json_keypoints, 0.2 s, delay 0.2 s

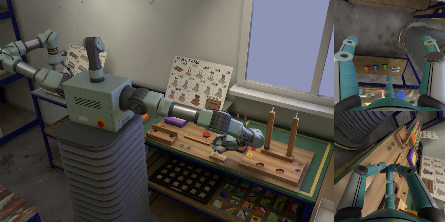R 280 -508 100, 12 87 -47, 89 12 44, 8, tips 0 -17 146, 4 2 145, -12 8 147. L 243 459 351, 0 0 -100, 48 -88 0, 142, tips 0 82 147, 71 -41 147, -71 -41 147. Base. Camera -1095 -900 1131, 78 38 -50, 42 -91 -3
{"right": {"points": [265.6, -612.6, 155.9, 267.8, -509.3, 93.5, 292.3, -506.1, 105.6], "thumb": [0.0, -16.5, 146.0], "index": [3.7, 2.1, 144.6], "middle": [-12.2, 7.9, 146.6]}, "left": {"points": [242.8, 459.1, 470.5, 281.4, 387.5, 350.7, 204.1, 530.0, 350.4], "thumb": [0.0, 82.0, 146.6], "index": [71.1, -41.0, 146.5], "middle": [-71.1, -41.0, 146.6]}, "base": [0.0, 0.0, 0.000]}

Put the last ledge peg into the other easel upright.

{"right": {"points": [267.8, -633.1, 175.7, 265.6, -538.2, 101.6, 282.3, -532.5, 111.1], "thumb": [0.0, -10.8, 143.5], "index": [2.6, 1.2, 144.8], "middle": [-7.2, 1.0, 143.5]}, "left": {"points": [242.8, 459.1, 470.6, 281.4, 387.4, 350.9, 204.1, 529.9, 350.4]}}
